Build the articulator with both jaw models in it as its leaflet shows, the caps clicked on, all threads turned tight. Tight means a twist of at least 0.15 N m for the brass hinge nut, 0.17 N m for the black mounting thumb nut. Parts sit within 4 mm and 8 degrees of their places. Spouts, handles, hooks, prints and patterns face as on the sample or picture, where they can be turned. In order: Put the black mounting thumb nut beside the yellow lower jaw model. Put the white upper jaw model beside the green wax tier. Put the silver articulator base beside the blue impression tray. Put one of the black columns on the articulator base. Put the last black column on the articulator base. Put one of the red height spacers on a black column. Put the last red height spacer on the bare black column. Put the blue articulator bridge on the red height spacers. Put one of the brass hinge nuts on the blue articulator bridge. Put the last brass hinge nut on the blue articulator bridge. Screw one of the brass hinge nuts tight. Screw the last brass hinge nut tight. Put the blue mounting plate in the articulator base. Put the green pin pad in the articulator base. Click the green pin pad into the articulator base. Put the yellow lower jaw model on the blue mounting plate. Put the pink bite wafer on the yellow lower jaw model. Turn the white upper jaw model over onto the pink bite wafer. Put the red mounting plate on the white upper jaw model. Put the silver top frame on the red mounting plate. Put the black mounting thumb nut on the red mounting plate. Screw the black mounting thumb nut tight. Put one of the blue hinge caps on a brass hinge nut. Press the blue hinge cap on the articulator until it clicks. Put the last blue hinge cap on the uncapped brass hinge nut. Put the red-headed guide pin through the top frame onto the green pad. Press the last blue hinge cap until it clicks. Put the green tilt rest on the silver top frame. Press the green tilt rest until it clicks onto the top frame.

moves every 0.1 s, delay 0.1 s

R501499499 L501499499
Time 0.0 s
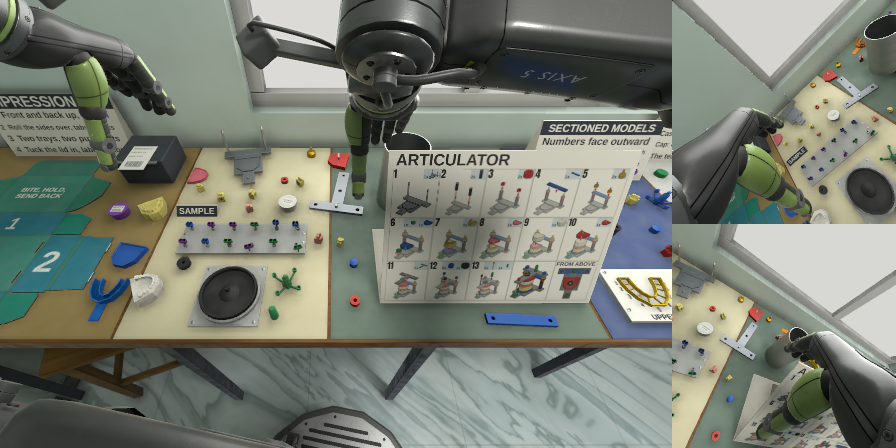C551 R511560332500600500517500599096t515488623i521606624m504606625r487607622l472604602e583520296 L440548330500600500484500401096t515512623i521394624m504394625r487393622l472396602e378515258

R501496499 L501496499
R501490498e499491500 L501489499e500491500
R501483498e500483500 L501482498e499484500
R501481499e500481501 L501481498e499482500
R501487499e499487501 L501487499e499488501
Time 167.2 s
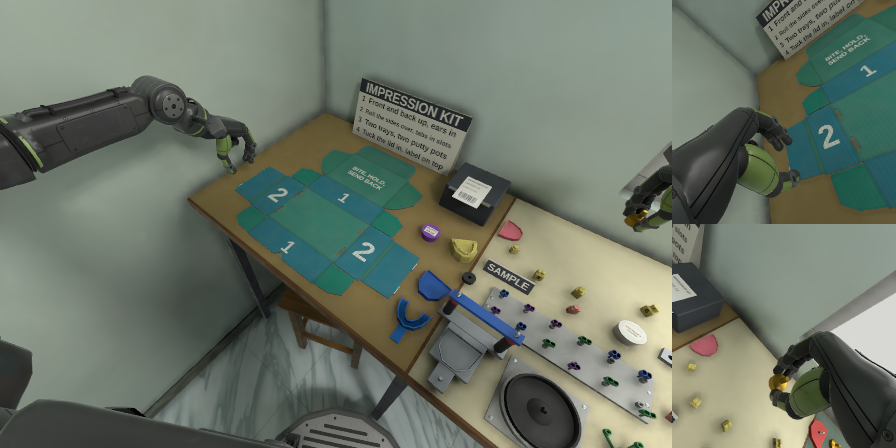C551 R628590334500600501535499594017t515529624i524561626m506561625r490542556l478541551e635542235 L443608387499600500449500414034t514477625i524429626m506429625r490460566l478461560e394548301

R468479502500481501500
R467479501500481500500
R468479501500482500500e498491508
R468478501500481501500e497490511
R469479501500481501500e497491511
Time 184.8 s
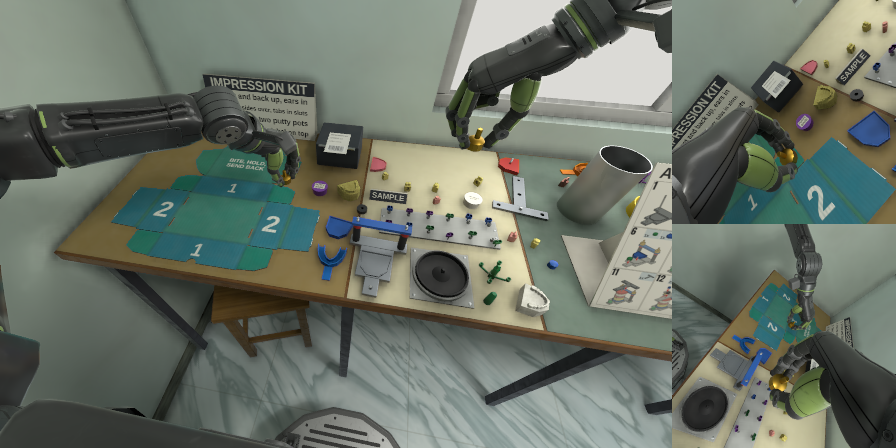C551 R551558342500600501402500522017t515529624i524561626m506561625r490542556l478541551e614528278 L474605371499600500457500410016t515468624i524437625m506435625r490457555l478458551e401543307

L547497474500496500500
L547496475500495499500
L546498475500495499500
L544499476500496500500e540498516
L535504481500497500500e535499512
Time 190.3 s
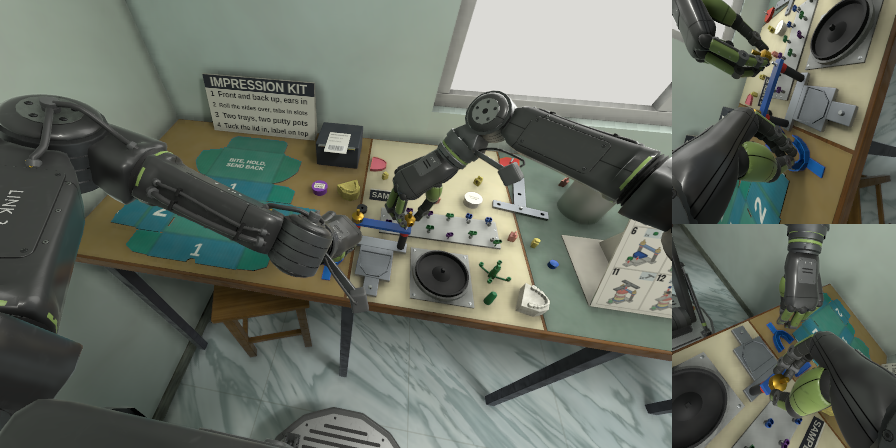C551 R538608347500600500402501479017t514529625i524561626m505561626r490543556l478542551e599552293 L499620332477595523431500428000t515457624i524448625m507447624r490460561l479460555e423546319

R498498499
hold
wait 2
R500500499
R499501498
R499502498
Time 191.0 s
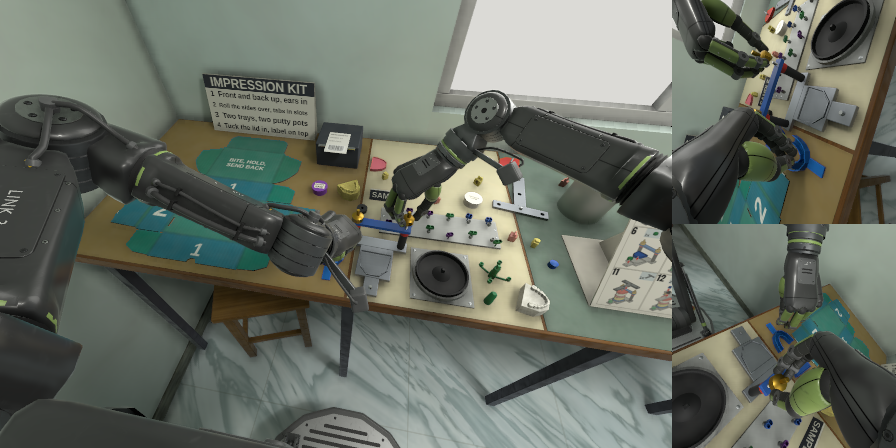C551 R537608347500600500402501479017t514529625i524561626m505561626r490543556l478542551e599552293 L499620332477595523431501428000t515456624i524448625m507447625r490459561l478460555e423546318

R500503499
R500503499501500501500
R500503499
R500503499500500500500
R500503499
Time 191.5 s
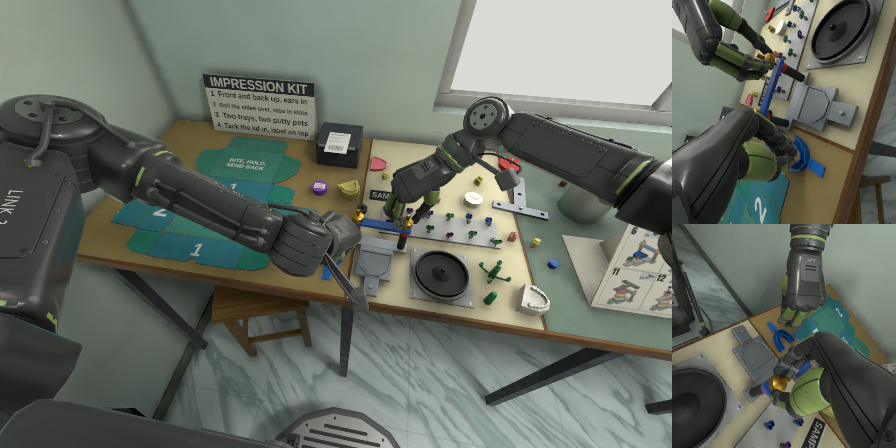C551 R537610347500600501402500479017t514529625i524561626m505561626r490543556l478542551e599554293 L499620332477595523431501428000t515456624i524448625m507447625r490459561l478460555e423546318

R499503498
R499503499
R499502499
hold
Rt501512497i499494498m501498499
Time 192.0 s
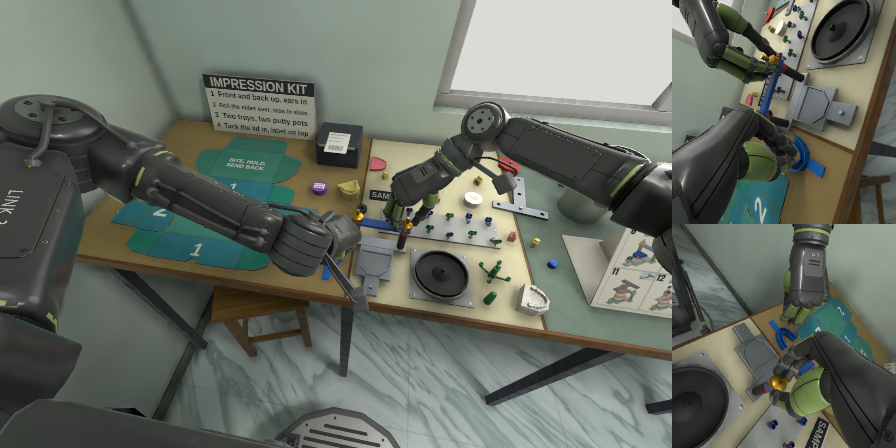C551 R537612347500600501402500479016t514529625i524560626m505560626r490543556l478542551e599555293 L499620332477595523431500428000t515456624i524448625m507447625r490459561l478460555e422546319

hold
hold
L506497496501501501500
L515495492502502502500
L527493487503504503500
L535492484504505504500e546495509
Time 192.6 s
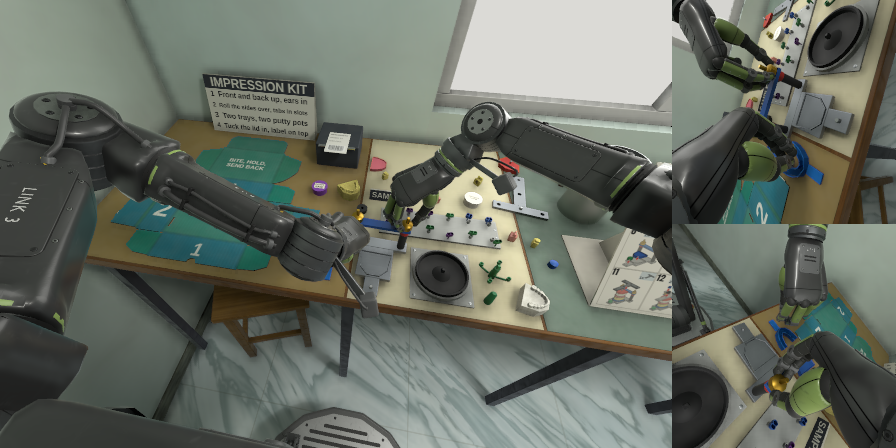C551 R537612347500600501402500479017t514528625i524560626m506560625r490543556l478542551e599555293 L506618329475593526428500430000t515456624i524448625m507447625r490459561l478460555e431546321

L532496485504505504500
L524502488504504503500
L512507493
L503507497
L499504499500500500500
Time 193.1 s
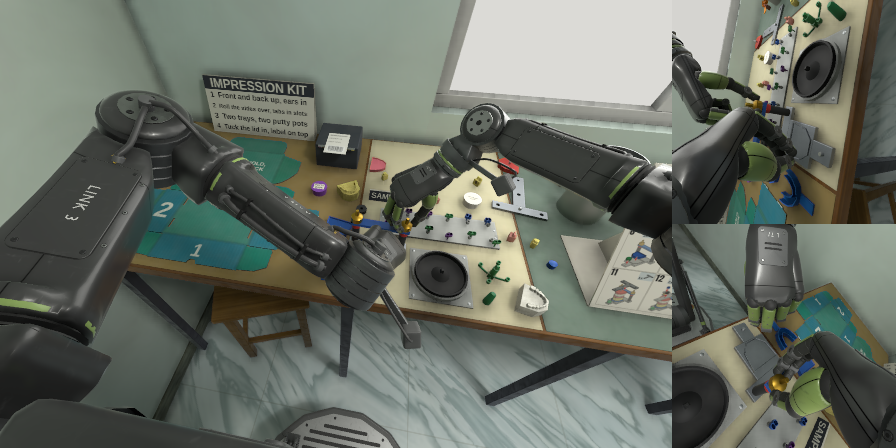C551 R537612347500600501402500479017t514529625i524560626m506560626r490543556l478542551e598555293 L517620325473591532425500434000t515456624i524448625m507447625r490459561l478460555e445548323

hold
hold
L499505499
L499511499
L499515499
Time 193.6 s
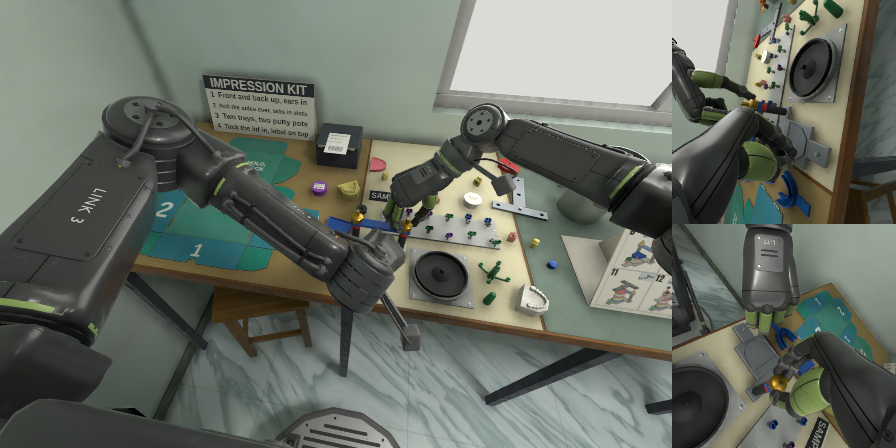C551 R537612347500600501402500479017t514529625i524560626m506560626r490543556l478542551e599555293 L517623325472591531425500434000t515456624i524448625m507447625r490459561l478460555e446549323

L499516499501500500500
L499515499
L499512499
L499508499e502503500
L498507498
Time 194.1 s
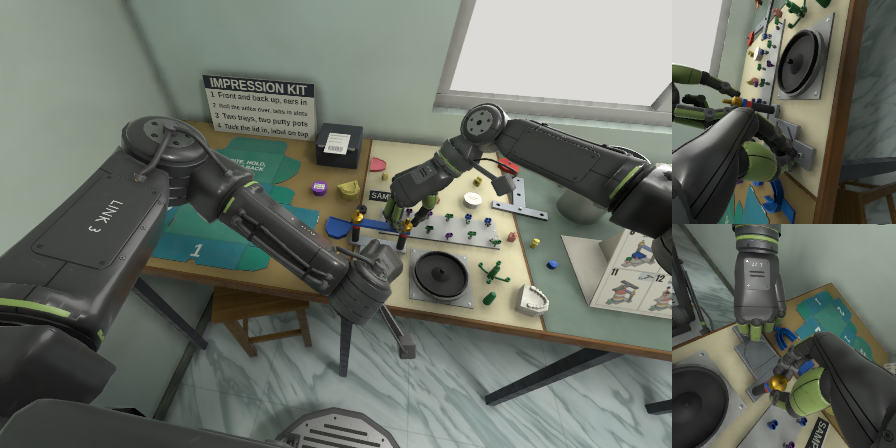C551 R537612347500600501402500479017t514529625i524560626m506560626r490543556l478542551e599555293 L518630325473590533425501434000t514457624i523450624m507447625r490459561l478460555e447555323

R499499499 L498507498
hold
Lt501496499i501499501
Lt501496498
hold
L497508497t501496498i501498501
Rt503512496 L497509497
L496510497i501497501
hold
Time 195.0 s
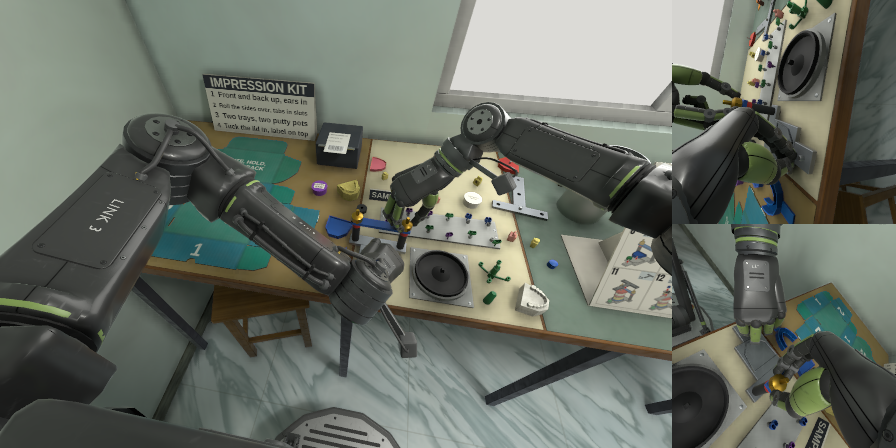C551 R537612348500600501402500479017t514529624i524560626m506560626r490543556l478542551e599555293 L518630326473590533425502434000t513459624i523453624m507448624r490459561l478460555e448555323

hold
R499499499t502509498i500496499
Rt501503500i500499500m500499500 Lt501496498
Rt500499500i500501500m500501500 L496510496i502496501
Rt500497500i499503500m500504500 Li502496502
Rt500496500i500505500m500505500 Lt501496499
Ri500504500 Li502495502
Rt500499500i500505500m500504500r500500501l500500501
Rt501502500r500498504l501498503
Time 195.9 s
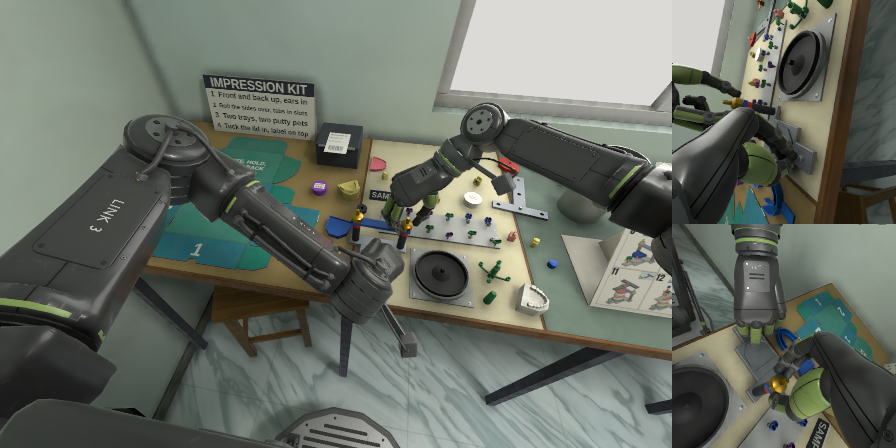C551 R537612347500600501402500479026t514524625i524565626m506565626r490543556l478542551e599555293 L518630326473590533425502434000t513460624i523453624m507448624r490459561l478460555e448555323

Rr500499504l501497504
R500499500r500498507l501499504 L496510496
R500499500500499499500t500505500i500495500m500496500r500499507l501499506 Lt500497499
Rt501507499i499496499m500496499r500499505l501500504
Rt500504500i500496500m500496500r500500503l500499503
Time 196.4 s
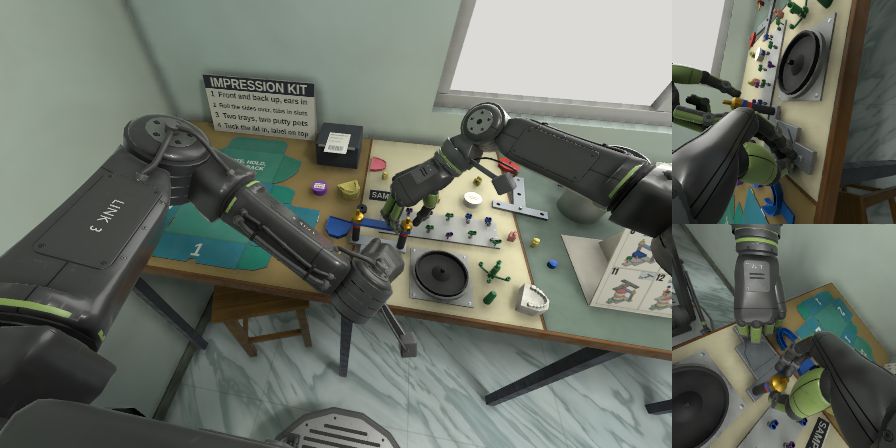C551 R537612348501600501402501478023t515527625i524566626m506566626r490540564l479539558e598555294 L518630326473590533425502434000t513459624i523453623m507448624r490459561l478460555e448555323

Rt501508498i499497499m500497499r501500500
R499499499t501515495i499493498m500494497r500500497l500500498
Rt501517495l501501497
Ri499493498m499494498
Rt501514496r500500497l501501498
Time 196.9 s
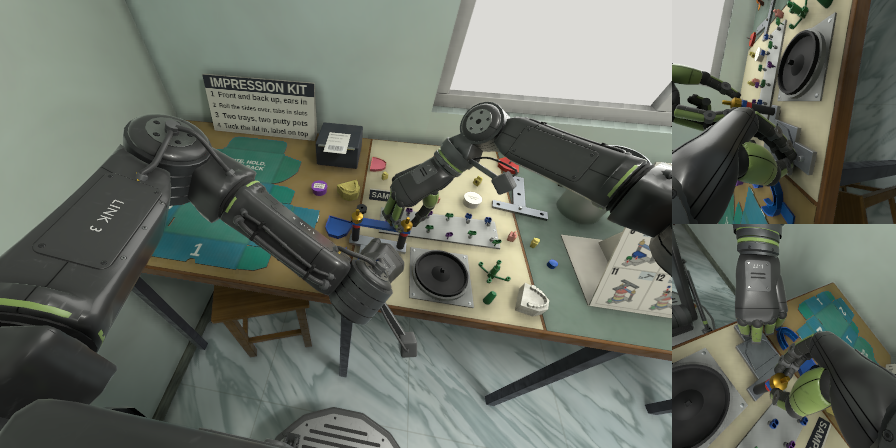C551 R537612348501600501402501478017t515531624i523562625m506562624r490540563l479540557e598555294 L518630326473590533425502434000t513459624i523453623m507448624r490459561l478460555e448555323

Rl501501498
Rt501513496m500495498r500500497l500500498
Rt501512497i500495499m501496499r500500497l500500498
Rt501510497i500496499m501497499l500500498
R499499500500501500500t501509498m500498499r500501497l500501498
R500499500500506500500t500508498i499497499l500501498
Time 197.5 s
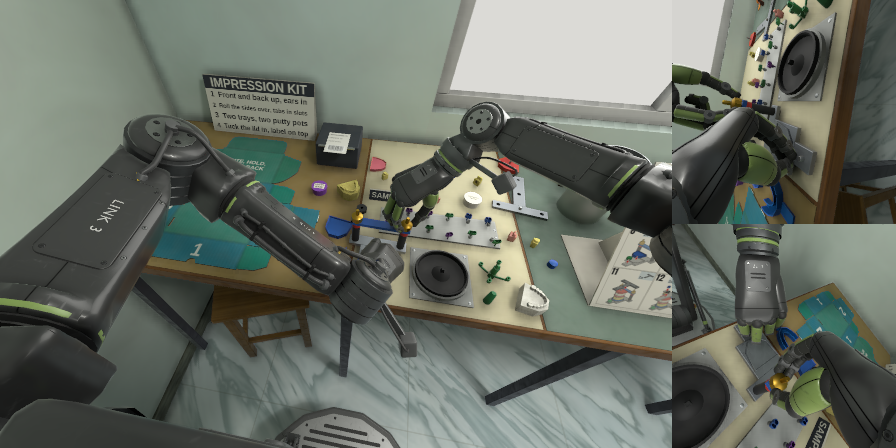C551 R537612348501600501402501478017t515530624i524562625m506562625r490540559l479540553e598555294 L518630326473590533425502434000t513459624i523453623m507448624r490459561l478460555e448555323

R500499500500524500500t500507498i499498499m500499499
R500499499500541499500t500505499m500499500r499502500e528487480
R499499499500544500500t501506499e524476483
R499499499500539501500t501508498i499495499m500497499
R499499499500535500500t502509498r500501499 L495510496
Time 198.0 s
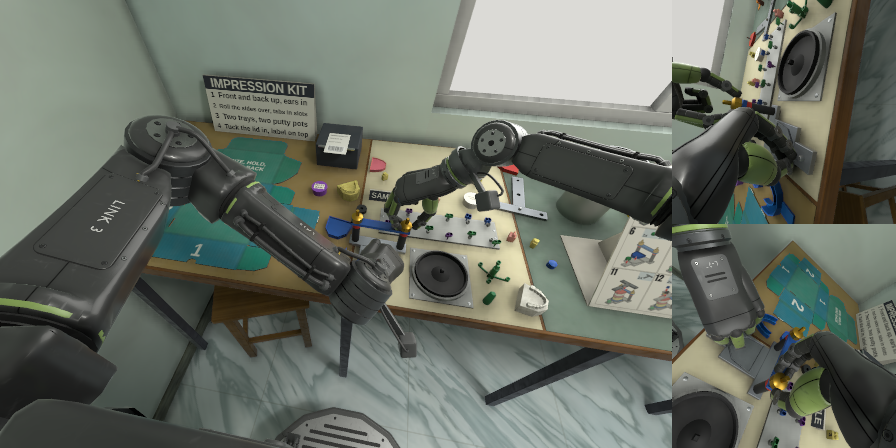C551 R537612348501600500404501527018t514530624i524563625m506563625r490542557l478541552e607550287 L518630326473590534425502434000t513459624i523453623m507448624r490459561l478460555e448555323

R499499500500533500500t502508498 L495511496i503494503
R498499500499530500500t502507498e496473501
R498499499499528500500t501506498i500497499m500498499e491473504
R498500499500528500500i500496499
R499500499500529500500
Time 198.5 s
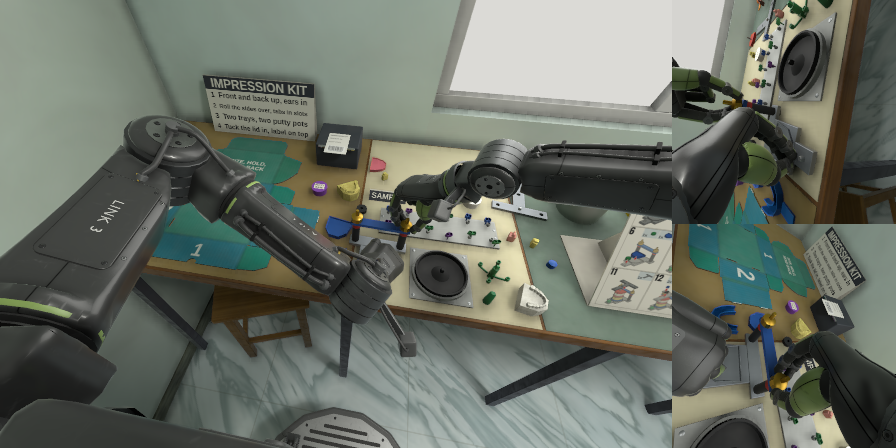C551 R537613348500600500435501576017t514530624i524563625m506562625r490543556l478541551e608536286 L518630326473590534425502434000t513459624i523454623m507448624r490459561l478460555e448555323

R499499499500534500500t502508498i499496499m500497499
R498499500500539499500t503510498i499495499m500496499 L495510495
R498499500500545499500e478505518
R498499500500552499500
R498499500500556499500t503509498m500497499e460506526
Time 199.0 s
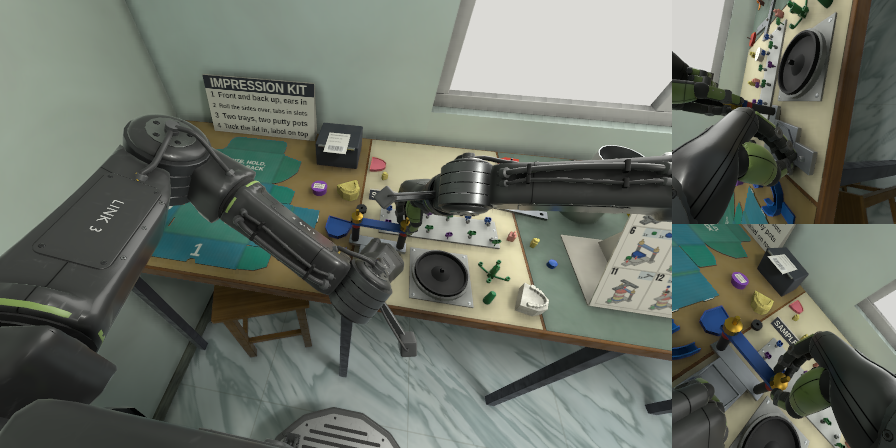C551 R537612347500600500497500600017t514531624i524562625m506562625r490543556l478541551e602537291 L518630326473590533425502434000t513459624i523454623m507448624r490459561l478460555e448555323

R498499500500558500500t503507498i499497499m500498499
R498499501499558499500t503505499i499498499m500499500e455512522
R499499501499558499500t503504499i499499499m501500500r500499501l500500501
R498498500499547499500t502503500i500499500m501500500e466513512
Rt500501500i500500501m500499500r500500499l501500500 L496511496i502494502
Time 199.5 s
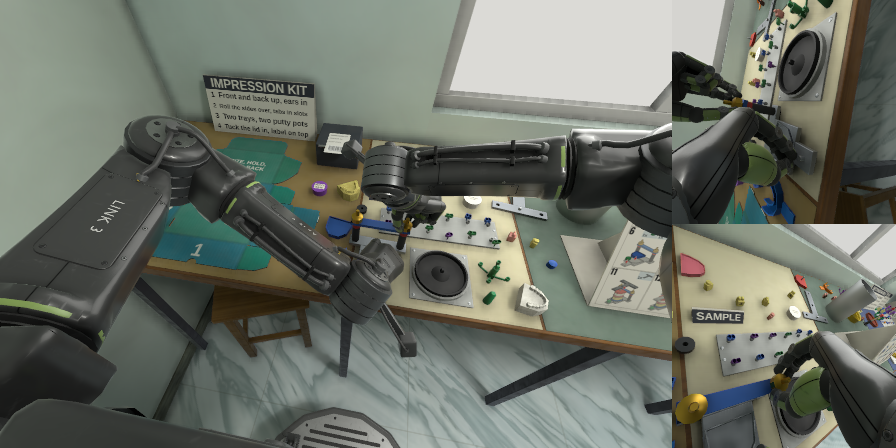C551 R537613348500600501586500551018t514529624i524562625m506563625r490543557l478541552e581543302 L518630326473590534425502434000t513459624i523453623m507448624r490459561l478460555e448555323

R499499499499494500500t500499500i500502501m499501500r500501499l500500499
R500500498499467500500t500497500i500504500m499502499e523490492
R501500498500450501500
R501499498500444501500e542487481
R500499499499443500500r500499502l501499502
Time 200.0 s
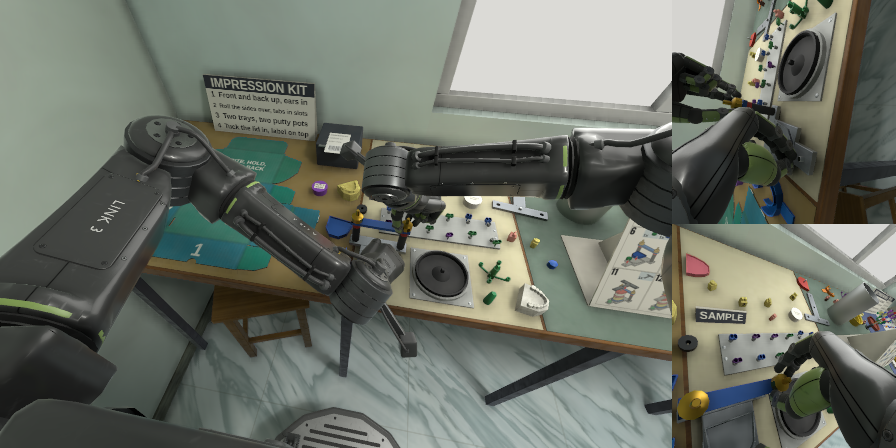C551 R537612348500600500571500570023t514527625i524566626m506566625r490543556l478541551e586541300 L518630326474590533425502434000t513459624i523453623m507448624r490459561l478460555e448555323

R500499499499443500500i500501500m500501501r500497504l501499503e542495475
R500499499500447501500r500498506l501498504
R500499499500453501500r500499504l501499505e528496479
R500500499500458501500e515488486
R500499500500464501500r500500502l500500504
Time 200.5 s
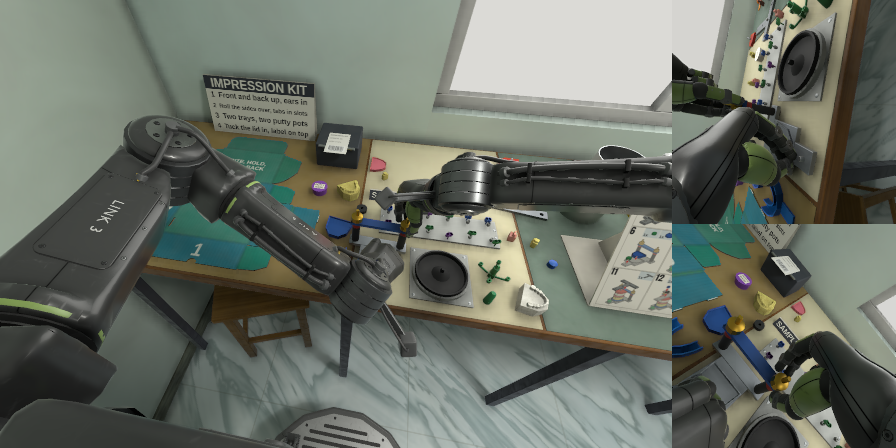C551 R537612347501600499470501595026t514526625i524567625m506567626r490541562l479539556e606535288 L518630326473590533425502434000t513459624i523453623m507448624r490459561l478460555e448555323

R500499501500470501500r500500502l500500502
R500499501500474501500r500500502l500500502
R500498501500474500500t501500500r500500502
R499499501501473500500e507528499
R498499500501470500500e507546500
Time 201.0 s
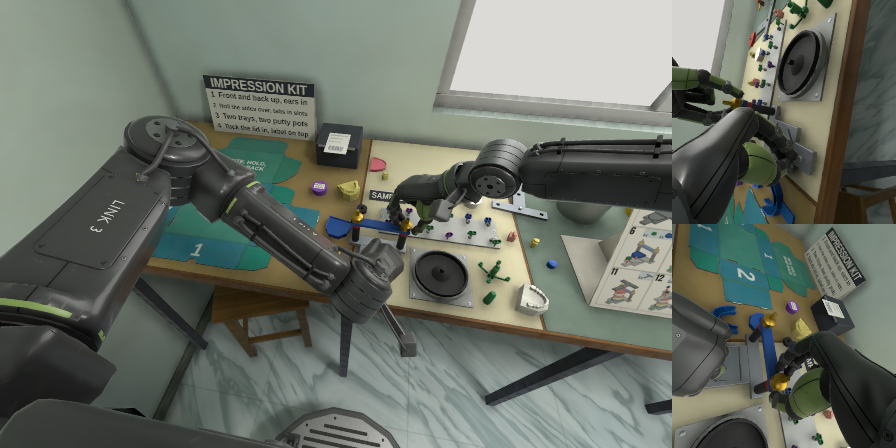C551 R537612348500600499428501569026t514526625i524567625m506567626r490541565l478539559e607535286 L518630326473590533425502434000t513459624i523453623m507448624r490459561l478460555e448555323

R500499499500467500500r500500501e500549503
R500499500500464500500e491545506
R499500500500457500500e478540514
R499498501501451500500t500504500i500496500m500496500
R498500499500464501500t500506499i500497500m500497499
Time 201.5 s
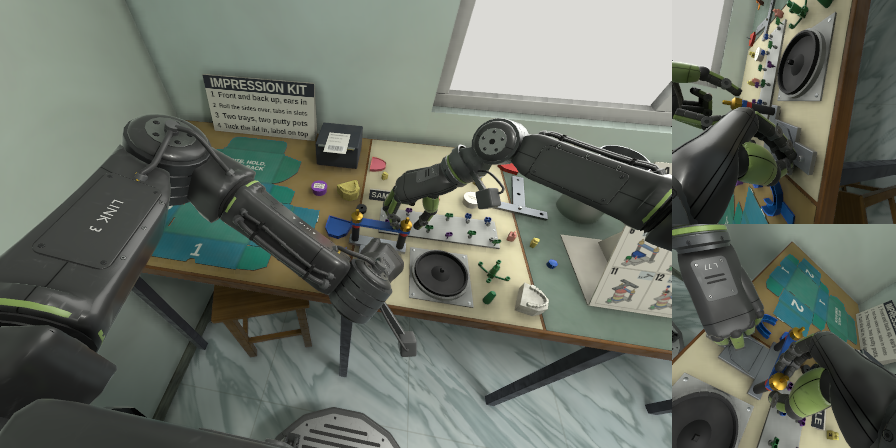C551 R538612348501600500401501511026t515526625i524567625m506567626r490541566l479539560e605558289 L518630326473590533425502434000t512459624i523453623m507448624r490459561l478460555e447555323

R498498500500488500500t500503500m500497500 L495511495
R500499499501517499500t500507498i499497499m500497499r500500499l500500499
R500499499501541499500t501514496i499494498m500494498r500500497l501500497e529492481
R500499498500547500500t501513496
R499498498500541500500t502512496i499494498r500500497e520484485
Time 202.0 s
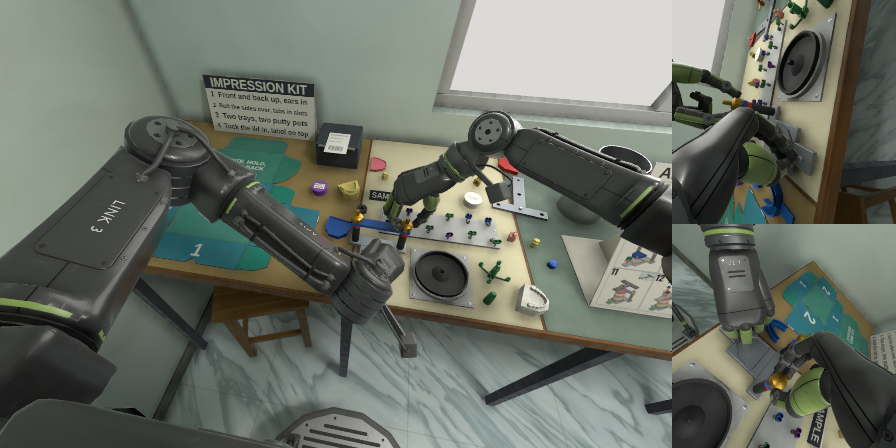C551 R538612348501600500400501510018t514531624i524564625m506563625r490541565l479539559e605559288 L518630326473590534425502434000t512459624i523454622m507448624r490459561l478460555e448555323

R498499499500536500500i499493498r500500497l501500497
R498499500500535500500t503511497e507483495
R498498499500534500500i499494498r500500497e503480499 Lt501498499i503493503
R498499499499533500500t503513496r500500497l500500498
R498499499499534500500l500500498
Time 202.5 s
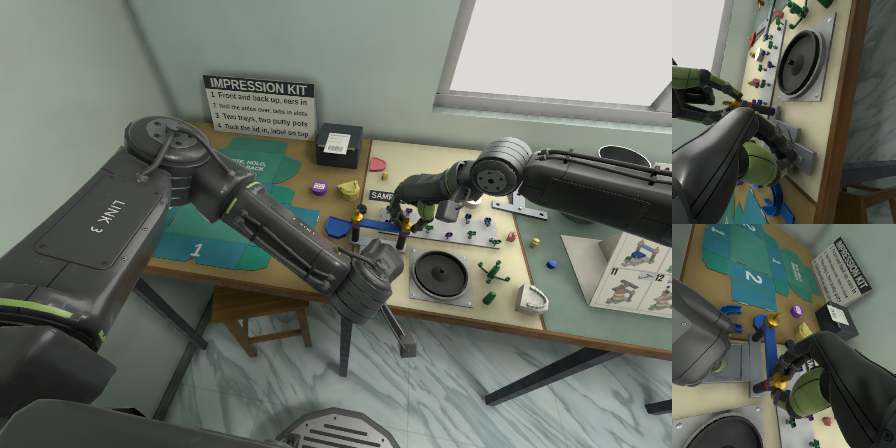C551 R538612348501600500435500576017t514531624i524563625m506562625r490540560l479539554e611548284 L518629326473590534425502434000t512460623i523454622m507448624r490459561l478460555e448555323

R498499500500538500500t504512497r500501497
R497499500500542500500l500501498
R497498500500547499500
R498499500500553499500
R498499501500557499500r499501499l500501499e459505528
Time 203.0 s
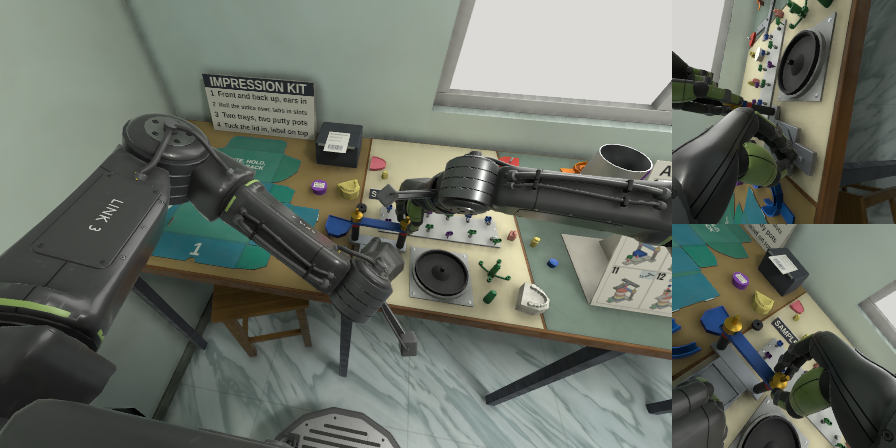C551 R537612347500600500507500600017t514531624i524563625m506562625r490541557l479540552e602551292 L518629326473590534425502434000t512460623i523454622m507448624r490459561l478460555e447555323

R498498501500558499500
R498498501499558499500t504512497i499495499r499502499e452507524
R498499501499558499500t505512497i499496499m500497499l500501500e449496522
R498498501499547499500t503506498i499498499m500498499e459483516
R499498500500523499500t500501500i500500499m500499500r500499500l500499500
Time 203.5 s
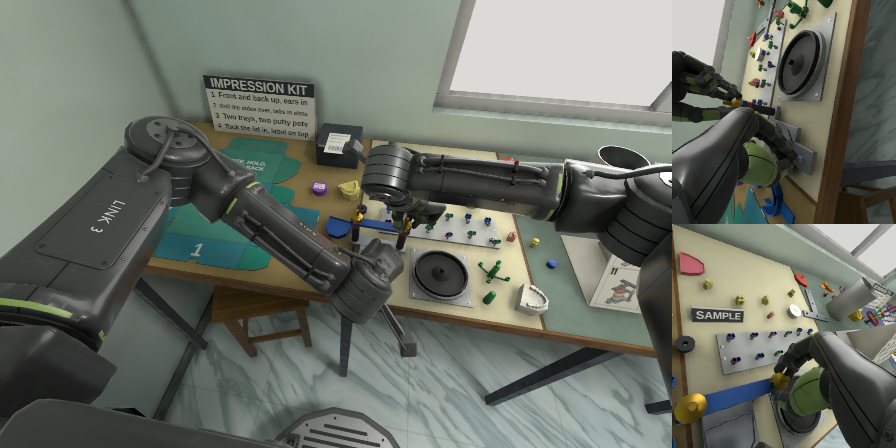C551 R537613348499600500586501551016t514531624i524562625m506562624r490543556l478541551e583553302 L518630326473590534425502434000t512460623i523453622m507448624r490459561l478460555e448555323

R500498500500494499500t500498500i500502500m500501500l500499500
R500498500499466500500t500497500i500503500m500502500
R500499499499450500500e537487486
R500499498499444500500i501500500
R500499498499443500500i500499500e543489477
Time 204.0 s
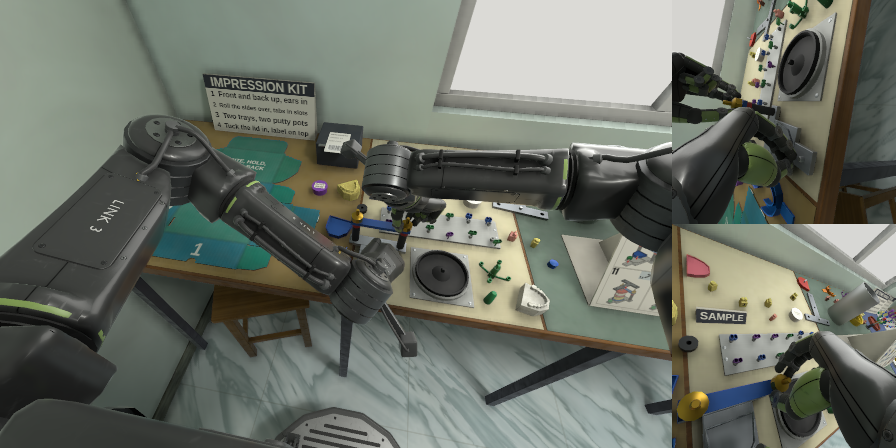C551 R537612348500600500563500578023t514527624i523566624m506564625r490542556l478541551e592545298 L518630326473590533425502434000t513460623i523453622m507448624r490459561l478460555e448555323

R501500498499443500500
R501499499500446501500e537494474 L495510495
R501499500500452501500t500499500m500501500r500500501
R500500499500457501500i500501500m500502500r500500503l501498502e517489485
R500500499500462501500r500500504 L495511496
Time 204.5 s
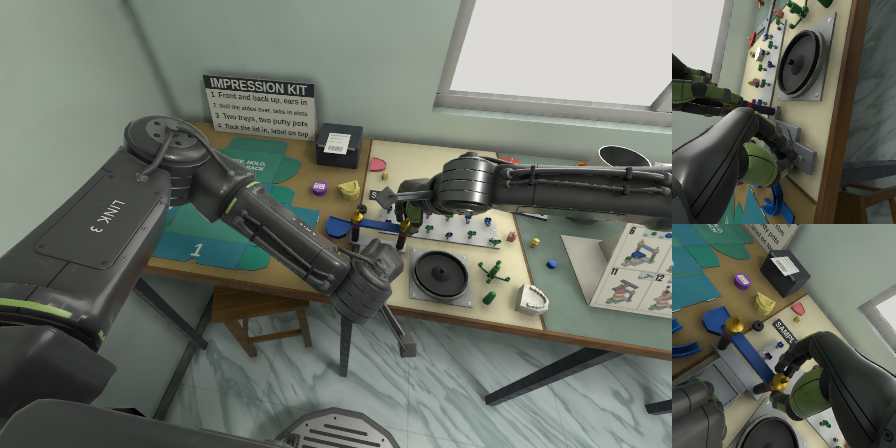C551 R537613347501600499470501595023t514527624i524565624m506565625r490542556l478541551e608540287 L518630326473590534425502434000t513460623i523454622m507448624r490459561l478460555e448555323

R500498501500467500500l501499502
R500499501500471500500t501500500i500501501r500499503l501500502
R499499501500471501500r500498503l500501504
R499499501500469501500i500501501r500499505e502527501
R499499500500467500500i500501500m501501500l500499503e500540501
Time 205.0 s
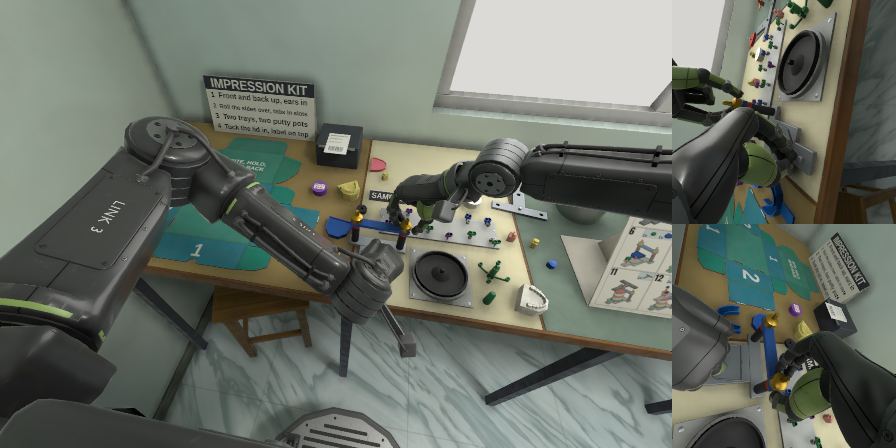C551 R537613348500600500424501565025t514526624i524566625m506566625r490541561l479539555e609541285 L518630326473590534425502434000t512460623i523454622m507448624r490459561l478460555e448555323

R500499499500466500500r500500502l501499503e494542504 Lt501497499
R499500499501463500500r500500502e484541510 L495511495
R499498500501454500500
R499499500500455500500 L495510495
R498499500500473500500
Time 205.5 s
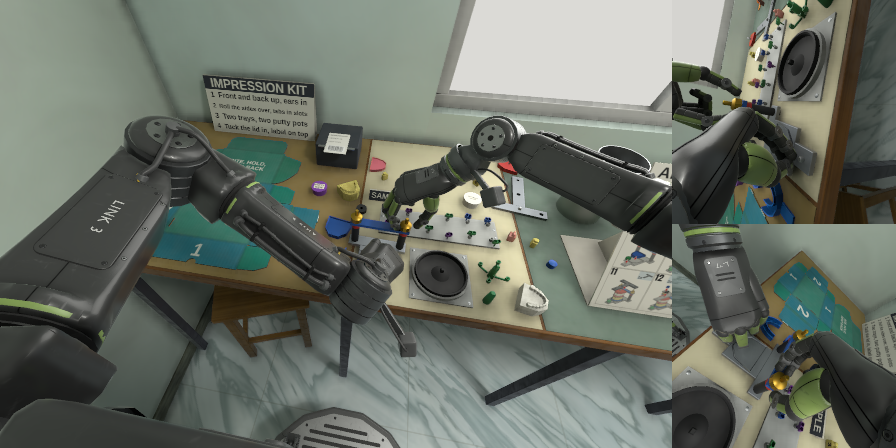C551 R538613348501600500400501501026t515526624i524567625m507567625r490540566l479539559e603560290 L518630326473590534425502434000t512459623i523454622m507448624r490459561l478460555e448555323

hold
hold
hold
hold
hold
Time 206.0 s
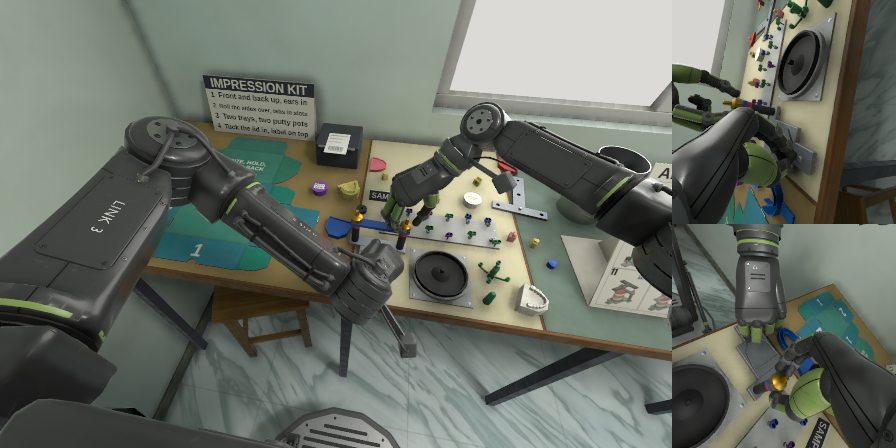C551 R537612348500600500403500477026t515526624i524567625m507567625r490540566l479539559e598561293 L518630326473590534425502434000t512459623i523454622m507448624r490459561l478460555e448555323

R499500501
hold
hold
hold
R500499498501501500500t500504500i500496500m500496500
R500499497501506500500
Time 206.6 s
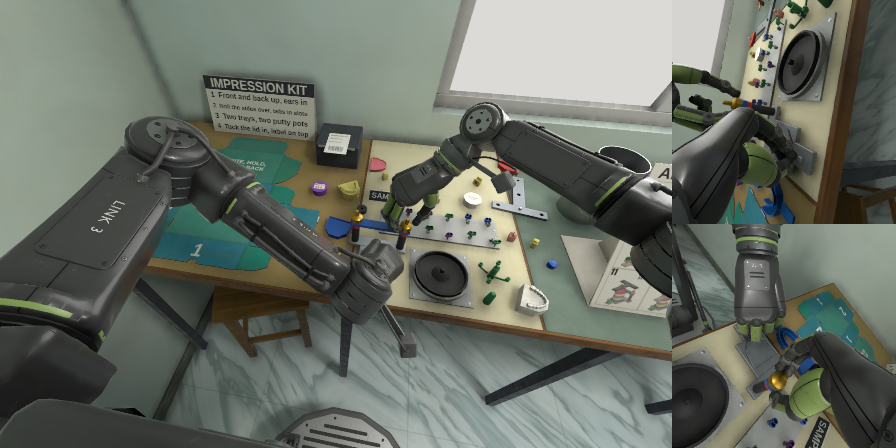C551 R537613348501600500403501478026t515527624i524567625m507567625r490540566l479539559e597561293 L518630326473590533425502434000t512459623i523454622m507448624r490459561l478460555e448555323

R500499497500525500500
R500499498500544500500t501503499m500500499r500500499
R500499498500546500500t502512496i499495498m499496498r500500497l500501498e528486480
R500499499500541500500t503521493i498491497m499491496l501500497
R499499500500538500500t502520493i498490496m499489495r500500497l501500497
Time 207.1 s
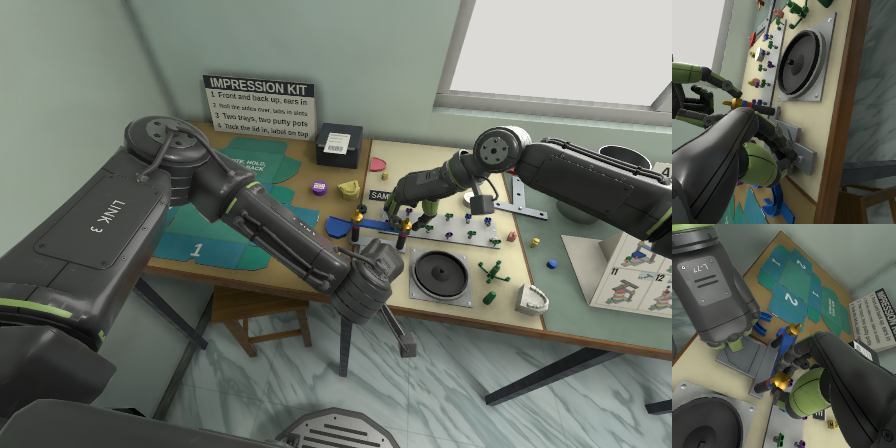C551 R538613347501600500407501536017t515532623i524564625m506565625r490540564l479539558e608558286 L518630326473590534425502434000t512459623i523454622m507448624r490459561l478460555e448555323

R499498500500536500500t502520493i498488496m500487495r500500497l501501498
R499498500500535500500r500500497l501500498e502487499
R499498500500534500500t501520493i499489497r500500497l500500498
R499498500500536500500t501519493i499490497m499489496r500500497l500500498
R500498500500540500500t500513496i499494499m499493498l500500498
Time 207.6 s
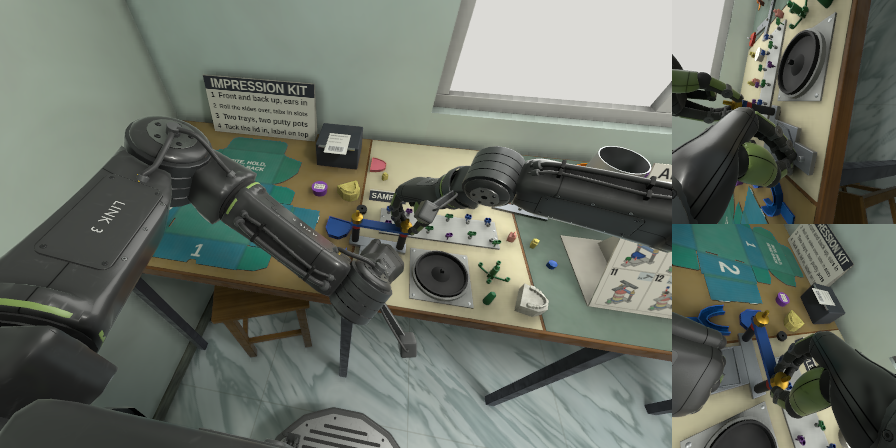C551 R537613347501600499455501589016t516532623i524563625m507564624r490540560l479539554e611552284 L518630326473590533425502434000t512459623i523453622m507448624r490459561l478460555e448555323

R500499500500544499500i499494498r500501497l500501498e482504516
R499499500500549499500 L495511496
R499499501500554499500t500513496l500501499
R500499501500557499500t500512496r500501499l500501499e458507527
R500498500500558499500i499495499m500494498
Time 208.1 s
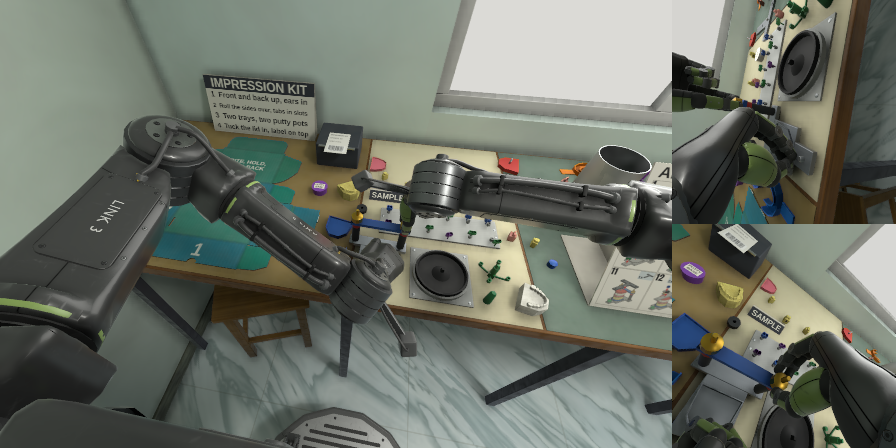C551 R537613347500600499536501593016t515531624i524562625m506563625r490541557l479540552e600555293 L518630326473590533425502434000t512459623i523453622m507448624r490459561l478460555e448555323

R500499500500558499500e451494524
R500499500499555499500t500511497i499497499m500495498r500501499l500501500e453473521
R500498499500537499500t500504499i500499499m500498499e468475513
R500498499500512499500t501499500i500501500m500501500r500499500l500499500
R501498499500482500500t501497500i500503500m500502500r500499501l500499500
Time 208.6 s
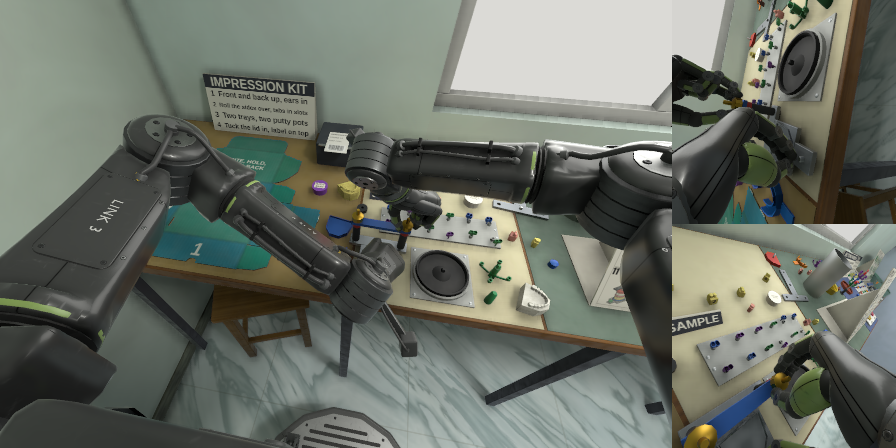C551 R537612347501600500594499533018t514531624i524563625m506564625r490542556l478542551e578548303 L519629326474591533425503434000t512459623i523454622m507448624r490459561l478460555e448554323

R501499499500457501500i500502500
R501499499500445501500e542486483
R501500498499442500500
R500500499500442500500e542491476
R499500499500443501500
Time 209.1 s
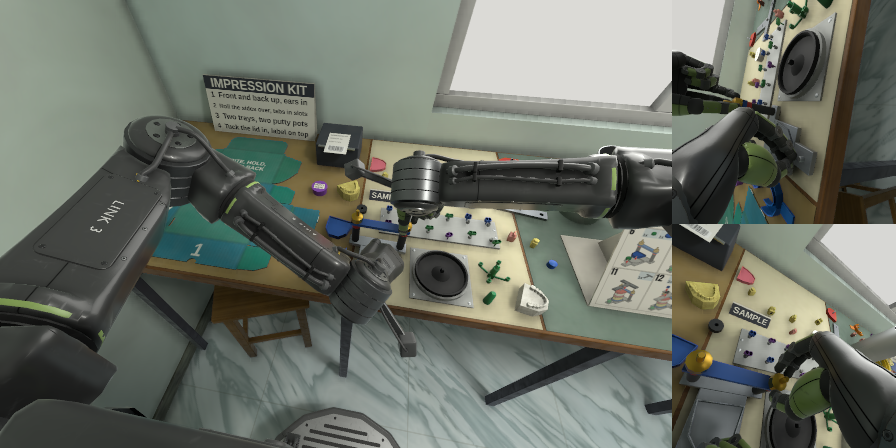C551 R537612347501600499527500596023t515527624i524565625m506566625r490541557l478541551e598543294 L518630326474590533425502434000t512459623i523454622m507448624r490459561l478460555e448555323

R499499499500448501500e533495476
R500499499500454501500i500501500m500501500r500500502l501500501e523491481
R499499499500458501500l500500502e514489487
R499499499500464501500l500500502
R499499500500469501500r500500502
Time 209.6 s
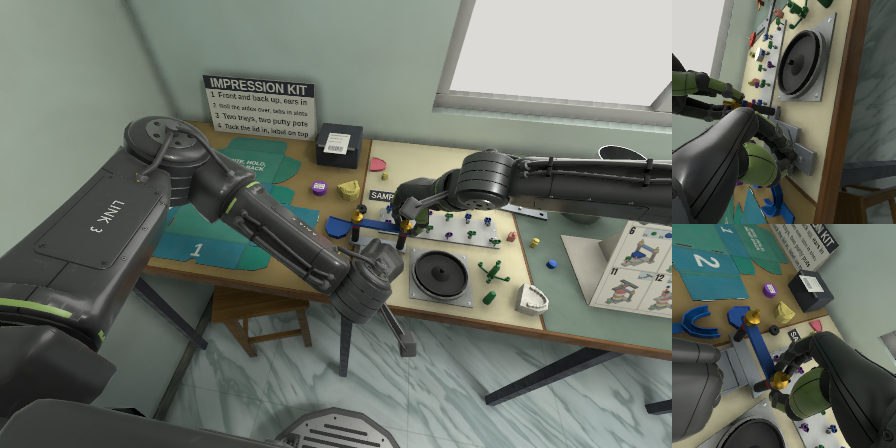C551 R537613347501600500446501584023t515528624i524566625m506567625r490541559l478541553e609539286 L518630326473590533425502434000t512459623i523454622m507448624r490459561l478460555e448555323

R500500500500471501500t500499500l500500502
R499499501501471501500r500500502
R498498500501469501500e503533500
R498498499500467500500e498544503
R500499499500466500500i500501500r500500502l501500502e492543505 Lt500497499
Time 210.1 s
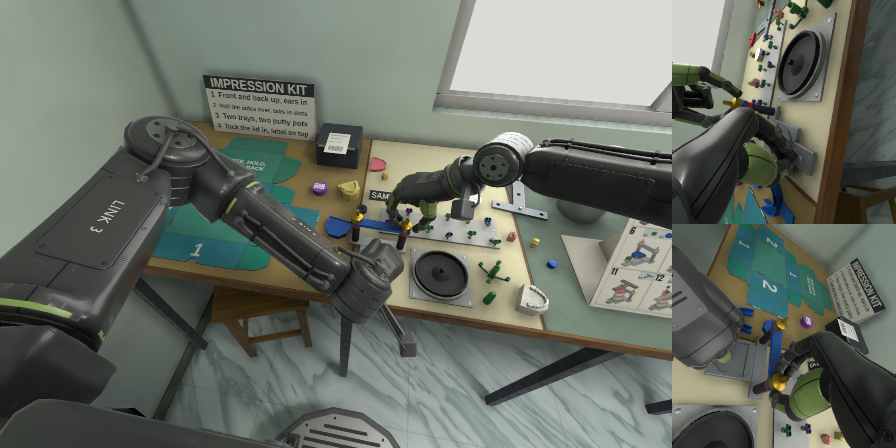C551 R538612348500600500412500548024t515527624i524566625m506567625r490541561l478541555e610545285 L518630326473590533425502434000t512459623i523454622m507448624r490459561l478460555e448555323

R500499500501460500500t500500501i500501501r500499503e481536512
R499500501501452500500t500499501l500500502
R498500500500460500500t500503500i500496500m500496500r500500503l500499503
Ri499498500m500499500
R500499499500509499500t501511497i499495498m500495498r499500500l501499501
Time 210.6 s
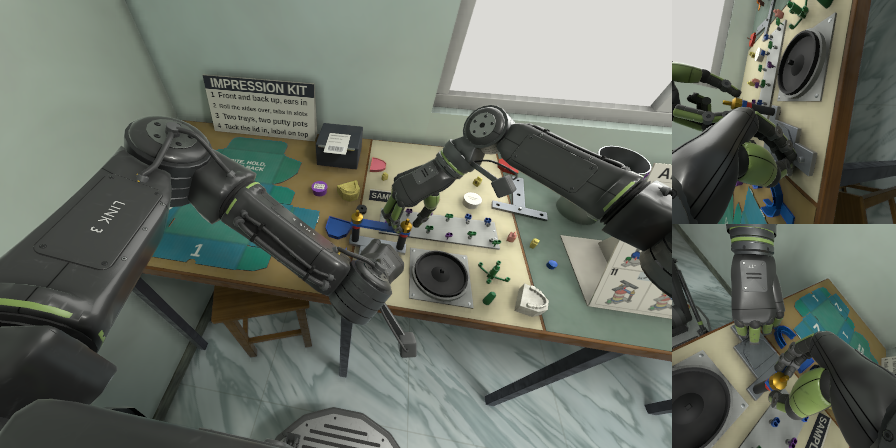C551 R538613348500600500402500480023t515528624i524566625m506565625r491540565l478540558e599561292 L518630326474590533425502434000t512459623i523454622m507448624r490459561l478460555e448555323

R501499499500535499500t502519494i498491497m500492497r500500497l501500498
R500499498500546499500t501514496i499493498m500494498e531487478
R499498498501543500500i499492498r500500497l501500497
R499499499501538500500t502514496i499491498m499493498r500500497e516483488 Lt501497499
R498499500500536500500t503518494i499489497m499491496l500500498
